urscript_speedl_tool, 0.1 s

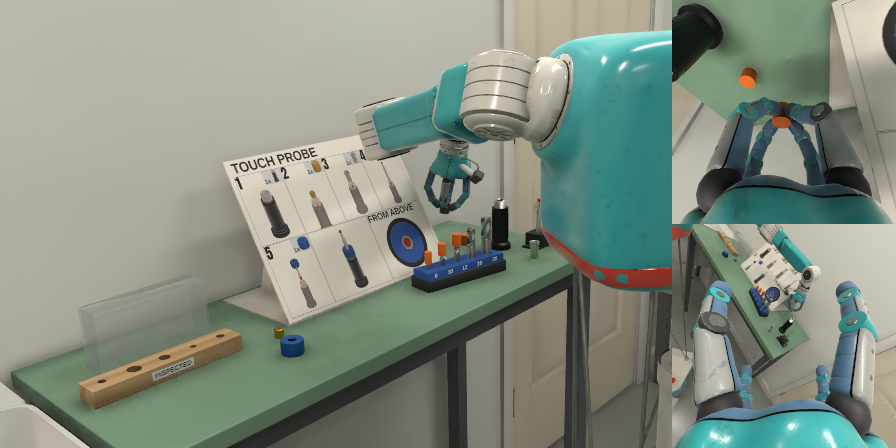R 724 184 1375, -98 17 10, 13 14 98, 126, tips 0 -73 123, 72 0 123, 0 72 123, -72 0 123. L 208 391 1578, -12 96 26, -33 21 -92, 15, tips 0 11 122, 13 0 123, 0 -18 123, -14 0 122. Base. Camera 493, -1 26 97, 100 6 0

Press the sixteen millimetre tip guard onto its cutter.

speedl(in_tool([0.000, 0.000, 0.000, 0.00, 0.00, 0.00]), a=5) # right
rq_move(0) # right
set_thumb([0.000, 0.000, 0.000]) # right
set_index([0.000, 0.000, 0.000]) # right
set_middle([0.000, 0.000, 0.000]) # right
set_ring([0.000, 0.000, 0.000]) # right
speedl(in_tool([0.089, 0.179, -0.136, -0.09, 0.10, 0.08]), a=5) # left
rq_move(254) # left
set_thumb([0.000, -0.020, -0.020]) # left
set_index([-0.030, 0.000, -0.040]) # left
set_middle([0.000, 0.020, -0.040]) # left
set_ring([0.030, 0.000, -0.030]) # left
set_base([0.000, 0.000, 0.00])
